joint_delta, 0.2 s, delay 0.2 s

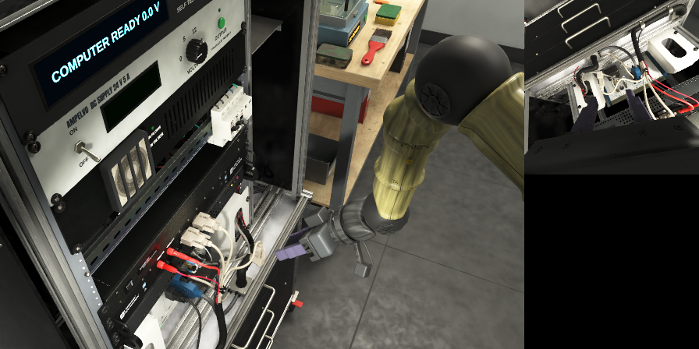R joints -23 62 -9 112 137 45 33, 573 245 221, 43 57 -70, -61 75 23, 50. Torso joints 772. Camera 46 497 966, 68 -25 -69, -34 -94 0

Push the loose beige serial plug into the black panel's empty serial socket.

R498540502449548470530500
